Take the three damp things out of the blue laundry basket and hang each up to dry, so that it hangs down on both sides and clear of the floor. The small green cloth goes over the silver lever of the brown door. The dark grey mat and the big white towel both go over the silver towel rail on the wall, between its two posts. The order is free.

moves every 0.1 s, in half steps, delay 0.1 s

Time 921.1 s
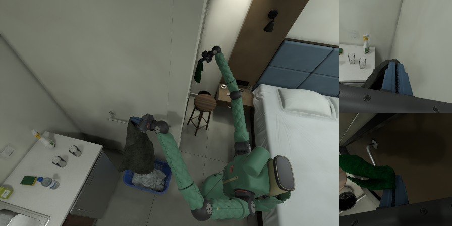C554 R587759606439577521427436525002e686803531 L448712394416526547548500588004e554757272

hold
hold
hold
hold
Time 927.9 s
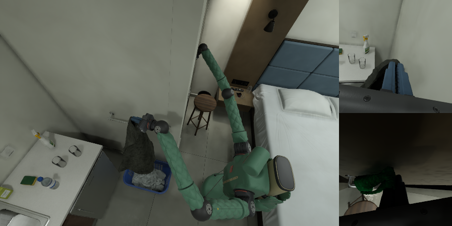C554 R563756624454577545495447585002e658786521 L448712394416526547548500588004e554756272

hold
hold
hold
hold
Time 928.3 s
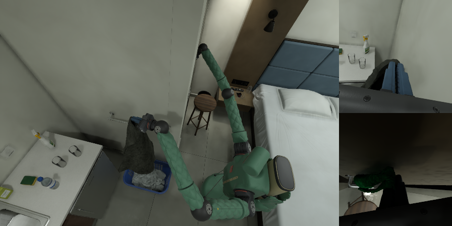C554 R563756624454577545495447585002e658786521 L448712394416526547548500588004e554756272

hold
hold
hold
hold
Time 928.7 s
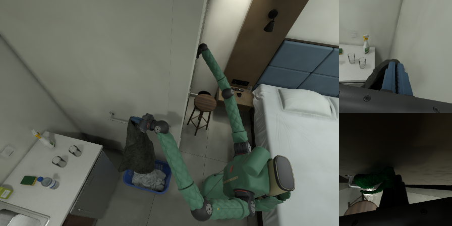C554 R563756624454577545495447585002e658786521 L448712394416526547548500588004e554756272

hold
hold
hold
hold
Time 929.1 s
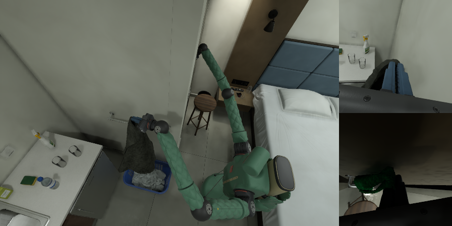C554 R563756624454577545495447585002e658786521 L448712394416526547548500588004e554756272

hold
hold
hold
hold
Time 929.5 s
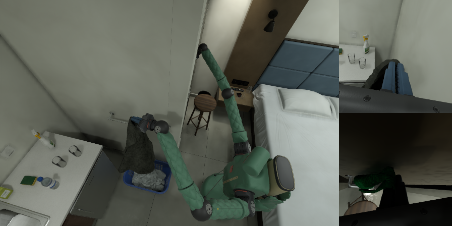C554 R563756624454577545495447585002e658786521 L448712394416526547548500588004e554756272

hold
hold
hold
hold
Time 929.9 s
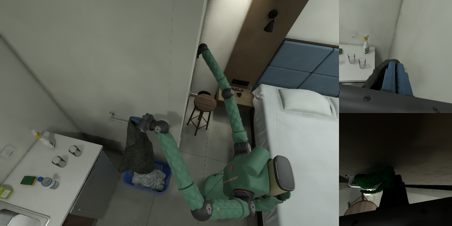C554 R563756624454577545495447585002e658786521 L448712394416526547548500588004e554756272

hold
hold
hold
hold
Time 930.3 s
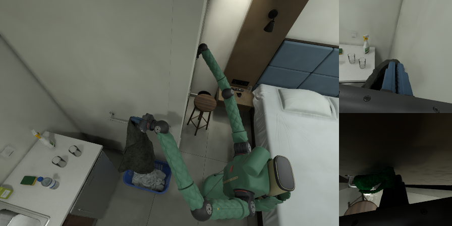C554 R563756624454577545495447585002e658786521 L448712394416526547548500588004e554756272

hold
hold
hold
hold
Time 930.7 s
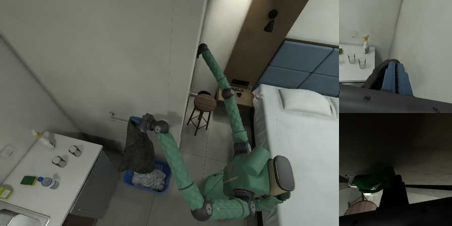C554 R563756624454577545495447585002e658786521 L448712394416526547548500588004e554756272

hold
hold
hold
R503510497
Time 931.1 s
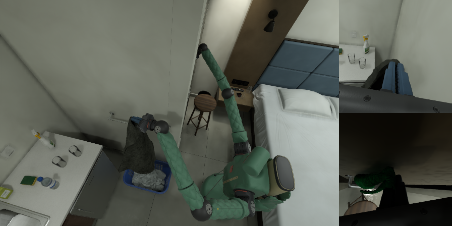C554 R563756624454577545495447585002e658786521 L448712394416526547548500588004e554756272

R503524497
R504538499
R504546499e515534519
R503550497e516534518
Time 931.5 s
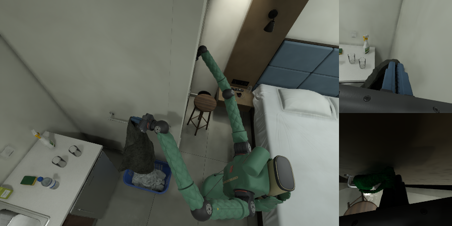C554 R563765624454577545495447585002e664793526 L448712394416526547548500588004e554756272

R504548496
R504548496
R503548497
R501550499
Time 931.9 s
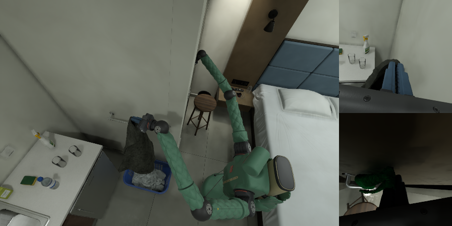C554 R563776624454576545495447585002e670801530 L448712394416526547548500588004e554756272

R501548499
R503540497
R503530497
R502512496
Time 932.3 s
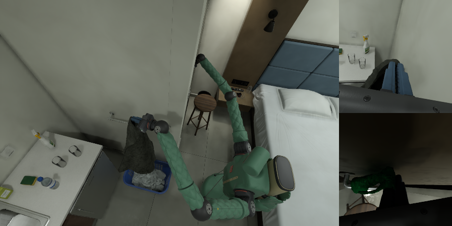C554 R563786625454577545495447585002e674808532 L448712394416526547548500588004e554756272

hold
hold
R503496497
hold
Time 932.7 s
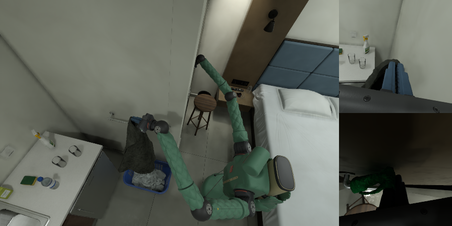C554 R563786625454577545495447585002e675808532 L448712394416526547548500588004e554756272

R506496497
R506496497
hold
hold
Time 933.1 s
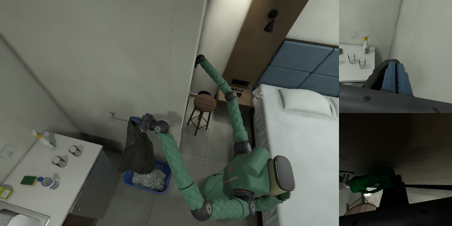C554 R564787625454577545495447585002e675809532 L448712394416526547548500588004e554756272

hold
hold
hold
hold
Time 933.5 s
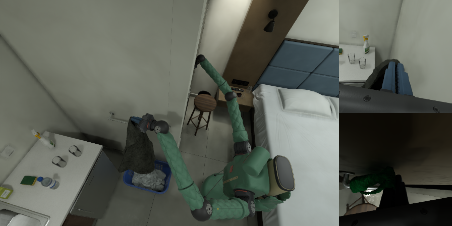C554 R563787625454577545495447585002e675808532 L448712394416526547548500588004e554756272

hold
hold
hold
hold
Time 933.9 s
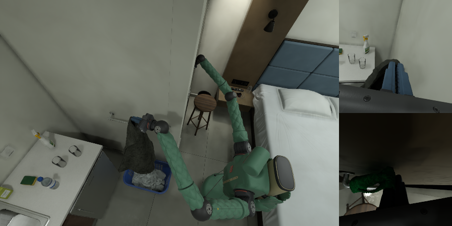C554 R563787625454577545495447585002e675808532 L448712394416526547548500588004e554756272

hold
hold
hold
hold
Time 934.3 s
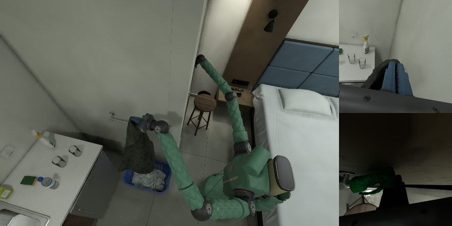C554 R563787625454577545495447585002e675808532 L448712394416526547548500588004e554756272

R502494496500498500500
R502496496500492497500
R503496494500484492500e476484492
R503496494501476486500
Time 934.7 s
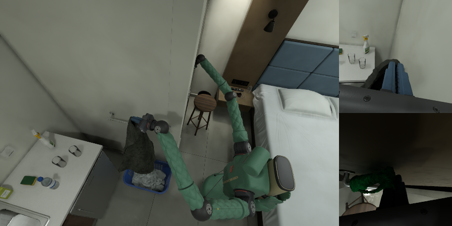C554 R563787625454578542488448584002e674807532 L448712394416526547548500588004e554756272

R505494493501470483500
R503496492499468482500
R503496492499468482500
R502496493499468482500
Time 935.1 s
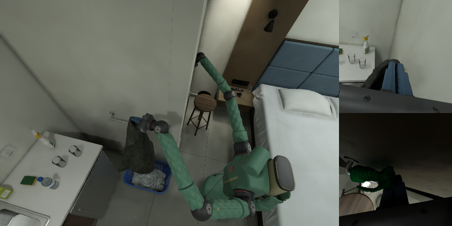C554 R564787624456584531463451579002e668803530 L448712394416526547548500588004e554756272

R505496493501470483500
R505496493501474486500
R506496495500480489500
R503494494502488493500
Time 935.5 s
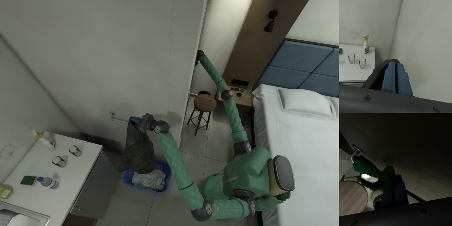C554 R564787624460589523443456570002e660798527 L448712394416526547548500588004e554756272

R503496494500496497500
hold
hold
hold
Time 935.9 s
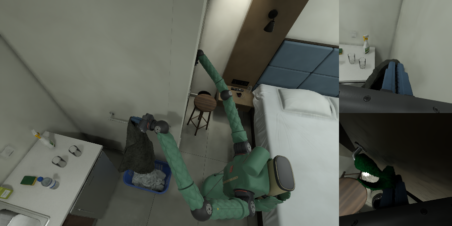C554 R564787624460589522441457569002e659798527 L448712394416526547548500588004e554756272

hold
R503494494
hold
R503494494
R503494494500498500500
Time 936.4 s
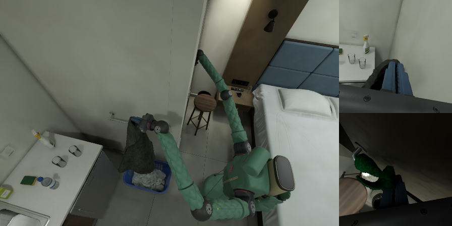C554 R564787623460589522441457569002e659798527 L448712394416526547548500588004e554756272

hold
hold
hold
hold
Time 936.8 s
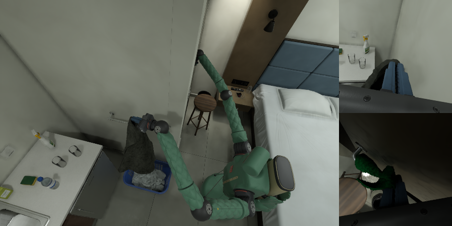C554 R564787623460589522441457568002e659798526 L448712394416526547548500588004e554756272

hold
R503496494
hold
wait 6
R504486499498508504500
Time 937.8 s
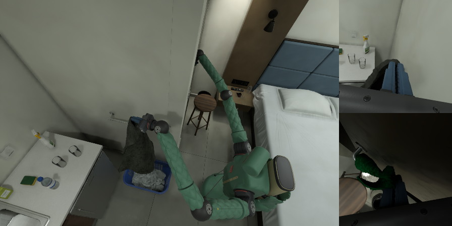C554 R564787623460589522441457568002e659798527 L448712394416526547548500588004e554756272

R504474502497518508500
R506464503495528510500
R505458506494532511500
R507456507494534514500
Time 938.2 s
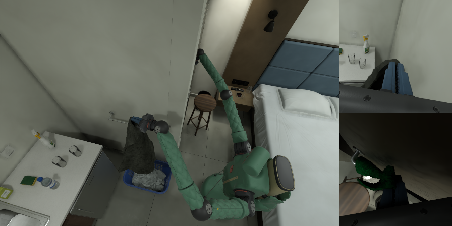C554 R564782625459588525454456577002e657795525 L448712394416526547548500588004e554756272

R505458506494534514500
R505460506494536514500e464472479
R503462500494536514500
R502470493494534514500
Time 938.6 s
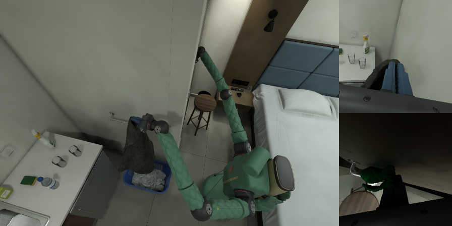C554 R565774627457585532481457588002e656790523 L448712394416526547548500588004e554756272

R495482486492534515500
R492492480492534515500
R492498474492532515500
R494498476492528512500
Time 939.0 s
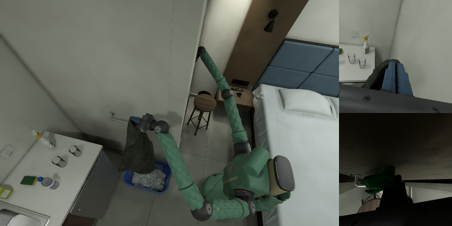C554 R563771625457582538508461592002e662793525 L448712394416526547548500588004e554756272

R494498479494522508500
R496496484497512506500
hold
hold
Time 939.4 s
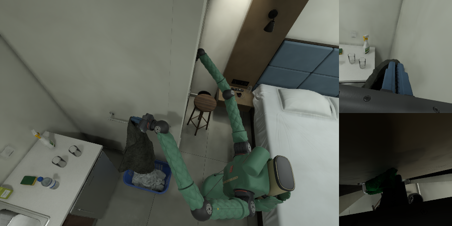C554 R561772622458581541522465591002e664795526 L448712394416526547548500588004e554757272

hold
hold
hold
hold
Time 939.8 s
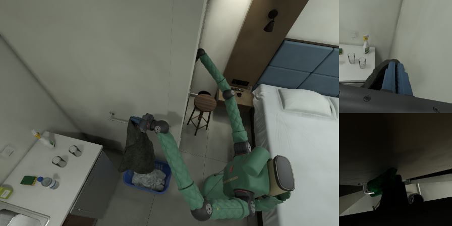C554 R562772622458581541522465591002e664795526 L448712394416526547548500588004e554756272

hold
hold
hold
hold
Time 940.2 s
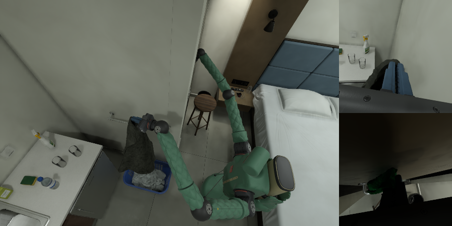C554 R562772622458581541522465591002e664795526 L448712394416526547548500588004e554756272

hold
hold
hold
hold
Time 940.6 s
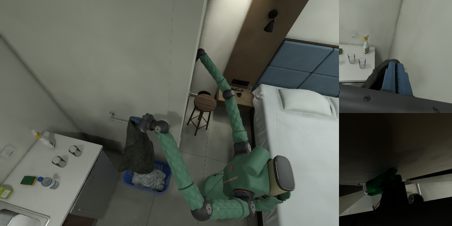C554 R562772622458581541522465591002e664795526 L448712394416526547548500588004e554756272

hold
hold
hold
hold
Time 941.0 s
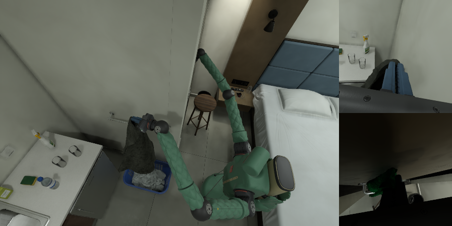C554 R562772622458581541522465591002e664795526 L448712394416526547548500588004e554756272

hold
hold
hold
hold
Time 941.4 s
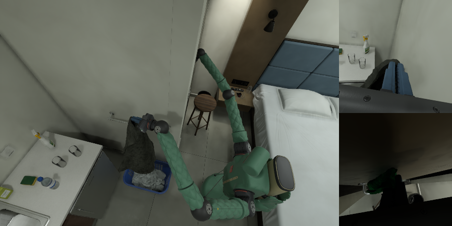C554 R562772622458581541522465591002e664795526 L448712394416526547548500588004e554756272

hold
hold
hold
hold
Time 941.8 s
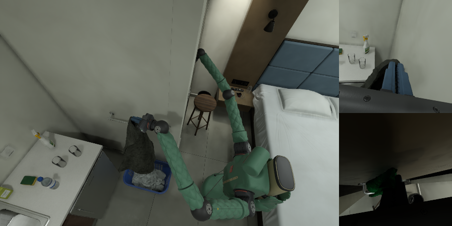C554 R562772622458581541522465591002e664795526 L448712394416526547548500588004e554756272

hold
hold
hold
hold
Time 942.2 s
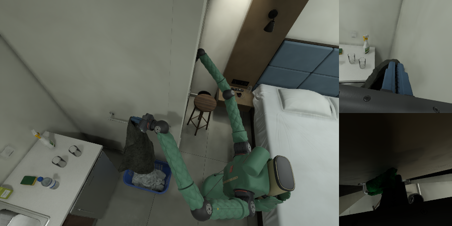C554 R562772622458581541522465591002e664795526 L448712394416526547548500588004e554756272

hold
hold
hold
hold
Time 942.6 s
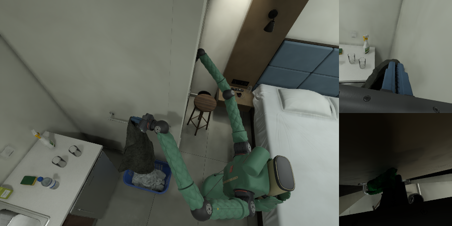C554 R562772622458581541522465591002e664795526 L448712394416526547548500588004e554756272

hold
hold
hold
hold
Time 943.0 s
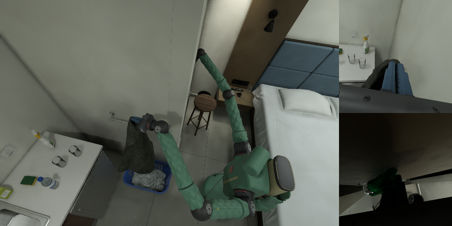C554 R562772622458581541522465591002e664795526 L448712394416526547548500588004e554756272

hold
hold
hold
hold
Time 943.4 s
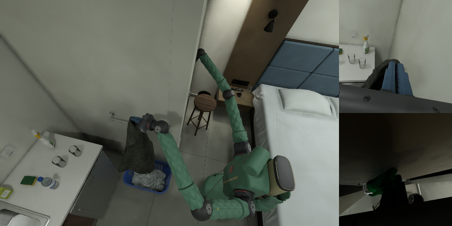C554 R562772622458581541522465591002e664795526 L448712394416526547548500588004e554756272

hold
hold
hold
hold
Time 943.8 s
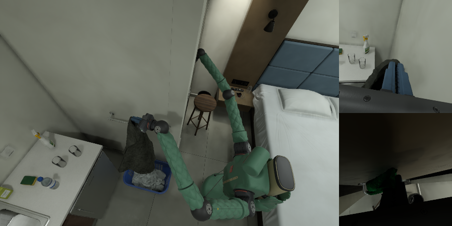C554 R562772622458581541522465591002e664795526 L448712394416526547548500588004e554756272

hold
hold
hold
R505496506497508503500
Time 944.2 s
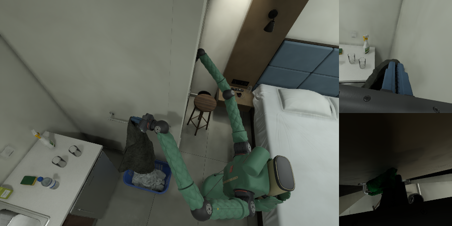C554 R562772622458581541522465591002e664795526 L448712394416526547548500588004e554756272

R509496516494514505500
R513496526491518508500
R516496532491522511500
R517498533490524512500
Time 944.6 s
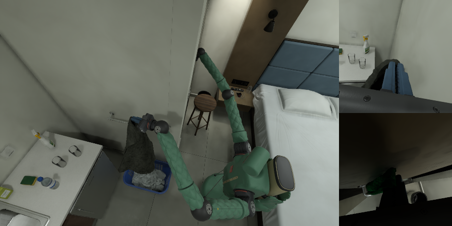C554 R563772627458581541533471590002e660793525 L448712394416526547548500588004e554756272

R519498532488526511500
R513496523488526511500
R507498510490526512500
R502498496490526512500
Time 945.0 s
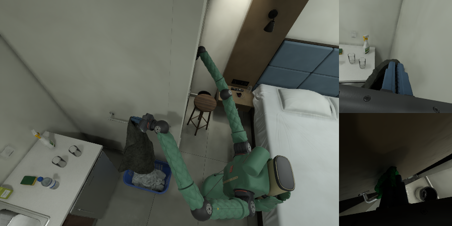C554 R566772634459581542551483584002e654791522 L448712394416526547548500588004e554756272

R496498484490524512500e483500497
R492498480491518508500e486500494
R495496480494512505500e483502497
R498498486496506504500e477502496
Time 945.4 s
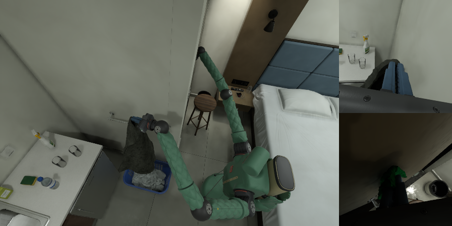C554 R564773632460581543565492576002e657791523 L448712394416526547548500588004e554756272

R502498493e473502492
hold
hold
hold
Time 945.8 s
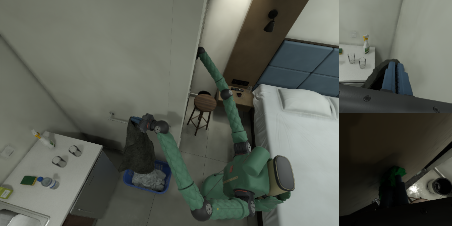C554 R564773631459581542566494575002e657791523 L448712394416526547548500588004e554756272

hold
hold
hold
hold
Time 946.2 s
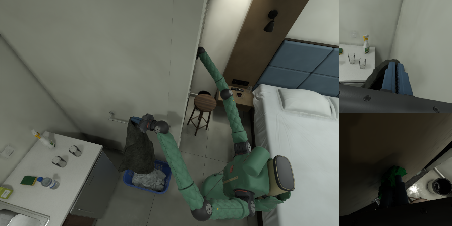C554 R564773631459581542566494575002e657791523 L448712394416526547548500588004e554756272

hold
hold
hold
hold
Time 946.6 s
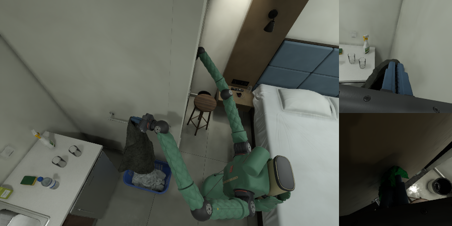C554 R564773631459581542566494575002e657791523 L448712394416526547548500588004e554756272

hold
hold
hold
hold
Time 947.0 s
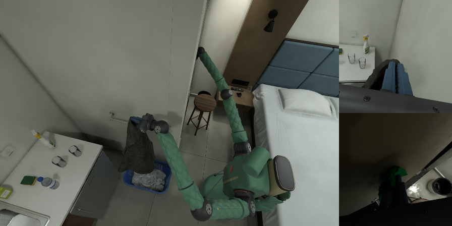C554 R564773631459581542566494575002e657791523 L448712394416526547548500588004e554756272

hold
hold
hold
hold
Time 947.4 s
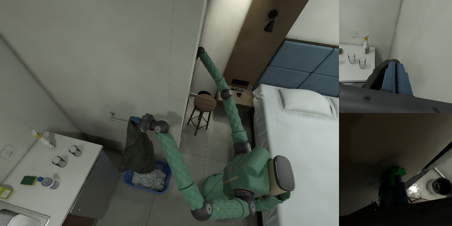C554 R564773631459581542566494575002e657791523 L448712394416526547548500588004e554756272

hold
hold
hold
hold
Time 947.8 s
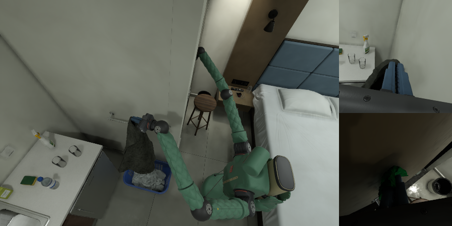C554 R564773631459581542566494575002e657791523 L448712394416526547548500588004e554756272

R503506494501500499500
R503518494501498499500
R503530494501496499500
R502534493501494499500
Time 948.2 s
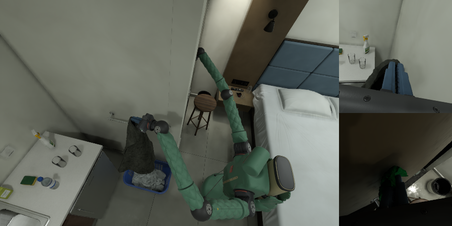C554 R564776631460581542565493576002e660795526 L448712394416526547548500588004e554756272

R503536492501494499500
R502536490501494499500
R503536489503494497500
R501536486504492499500
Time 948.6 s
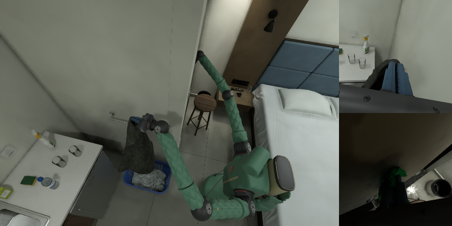C554 R563785630459581542562491578002e666802529 L448712394416526547548500588004e554756272

R499536484504492499500
R499534482501494499500e510520507
R498532477501494499500
R499528476501494499500
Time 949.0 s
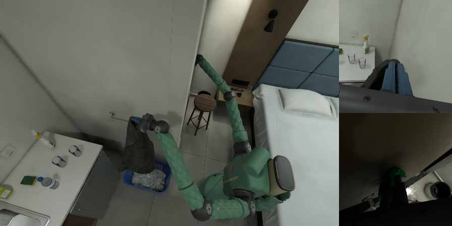C554 R563794627458581542558488581002e673808532 L448712394416526547548500588004e554757272

R498530477503494497500
R498534477503494497500
R498536480
R502534485
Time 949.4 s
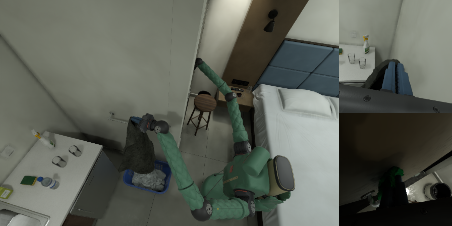C554 R562801623458581542554485583002e678814534 L448712394416526547548500588004e554757272

R502528487
R502522490
R502510493
hold
